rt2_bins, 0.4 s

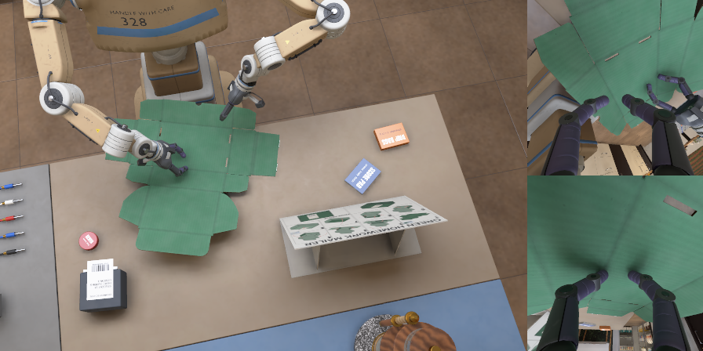R 429 -14 21, -1 44 -90, -100 -1 0, 29, tips 0 -18 146, 0 27 149. L 319 150 101, 14 -46 -87, 76 -51 40, 18, tips 0 18 146, 0 -17 146. Base. Camera 1040 119 1545, -32 7 -94, 20 98 1

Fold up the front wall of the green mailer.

0 128 130 134 130 132 129 224 128 128 128 128 122 127 129 128 128 127 128 127 214 128 128 128 128 128 128 128 128 128
